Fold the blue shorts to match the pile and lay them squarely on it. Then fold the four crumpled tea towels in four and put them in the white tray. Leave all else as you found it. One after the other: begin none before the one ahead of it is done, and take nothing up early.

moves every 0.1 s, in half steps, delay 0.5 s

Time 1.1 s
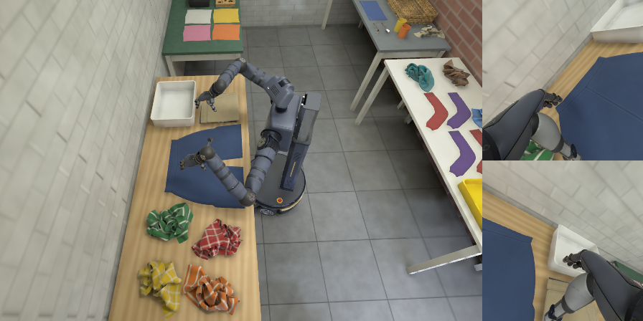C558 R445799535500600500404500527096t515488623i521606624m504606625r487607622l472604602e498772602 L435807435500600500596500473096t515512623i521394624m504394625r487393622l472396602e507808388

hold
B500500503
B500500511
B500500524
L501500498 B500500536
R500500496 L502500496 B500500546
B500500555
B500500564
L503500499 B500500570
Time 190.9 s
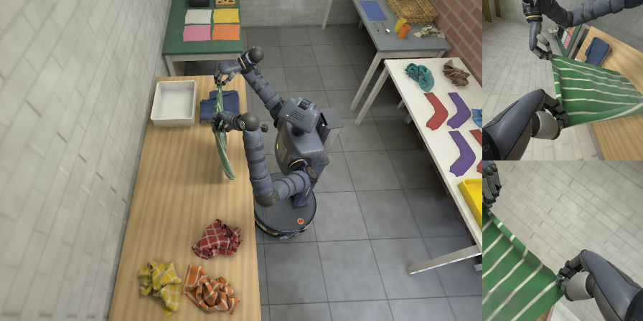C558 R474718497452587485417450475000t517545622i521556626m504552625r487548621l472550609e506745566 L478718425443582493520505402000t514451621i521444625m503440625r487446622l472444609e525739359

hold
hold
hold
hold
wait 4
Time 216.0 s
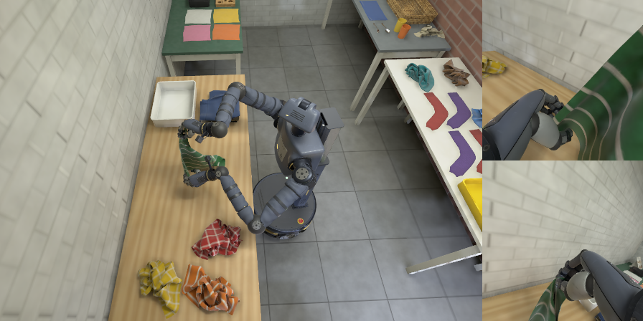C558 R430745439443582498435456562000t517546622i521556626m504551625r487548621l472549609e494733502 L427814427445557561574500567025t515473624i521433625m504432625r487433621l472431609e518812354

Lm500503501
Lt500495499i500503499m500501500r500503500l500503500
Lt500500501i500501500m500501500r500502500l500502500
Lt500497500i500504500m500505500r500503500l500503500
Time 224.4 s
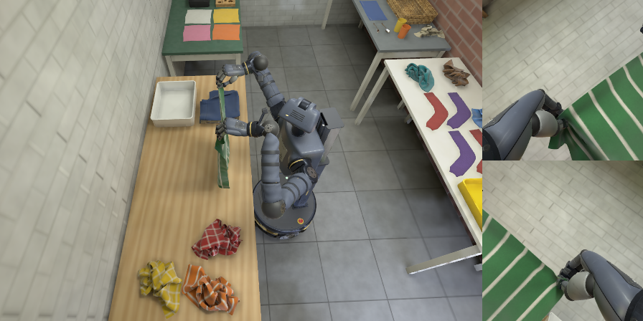C558 R475719496438577484426436481000t516547622i519556626m504551625r487548621l472549609e521743576 L478719425436576510575565486000t513455624i524449626m503448626r487453622l472451609e532743349

hold
hold
hold
hold
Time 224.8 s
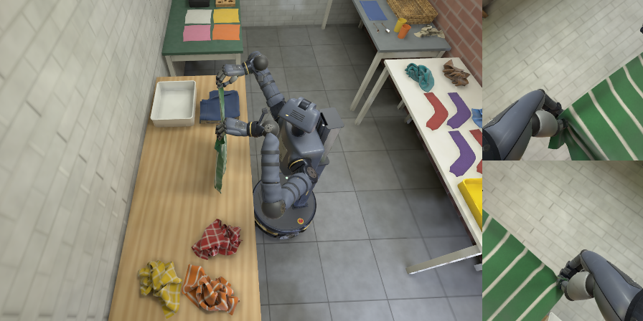C558 R475719496438577484426436481000t516547622i519556626m504551625r487548621l472549609e521743576 L478719425436576510575565486000t513455624i524449626m503448627r487453622l472451609e532743349

hold
hold
hold
R488504501 L488508496
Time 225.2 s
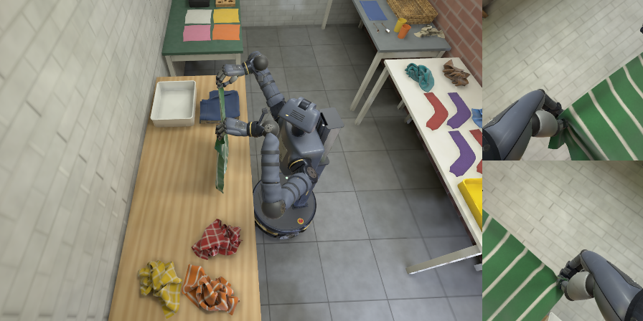C558 R475719496438577484426436481000t516547622i519556626m504551625r487548621l472549609e521743576 L478719425436576510575565486000t513455624i524449626m503448627r487453622l472451609e532743349

R476510499499500502500e500506504 L475516496502498501500
R460518500 L460526496
R451524500499502502500 L448536497502500501500
R446528500499502502500 L444540497501500503500
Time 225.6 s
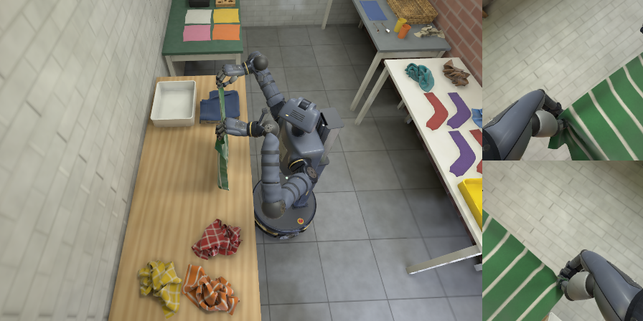C558 R475719496438577484426436481000t516547622i519556626m504551625r487548621l472549609e521743576 L478719425436576510575565486000t513455624i524449626m503448627r487453622l472451609e532743349

R445530499500502504500 L445542495501500503500
R446532500 L446540496503500504500
R448532501 L448542497
R446536500499502502500 L448544497e490530493
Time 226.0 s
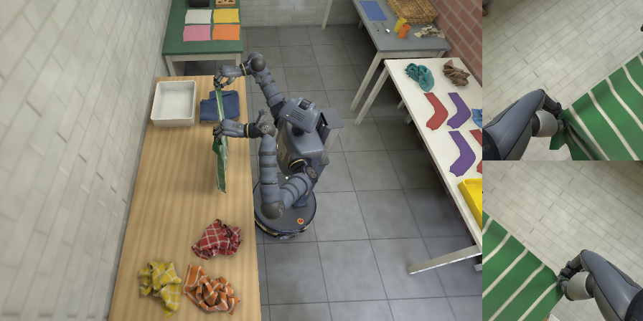C558 R469722496437576483426435481000t516547622i519556626m504551625r487548621l472549609e520745577 L473723425436576510575565487000t513455624i524449626m503448627r487453622l472451609e529747348

R446538500498502504500 L449544495501500503500
R446542500 L452544494
R449544499499500502500e493520505 L453544495503500504500
R451546500499500502500 L453542497
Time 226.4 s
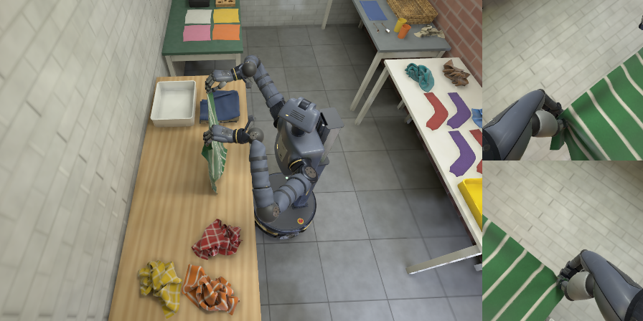C558 R458728495436575484428434481000t516547622i519556626m504551625r487548621l472549609e516750577 L461731424435575511574566488000t513455624i524450626m503448627r487453622l472451609e525754348

R451546500 L455542496501500503500
R451548500499502502500 L455544496
R451548500498502504500 L455546496501500503500
R453548501 L455546496
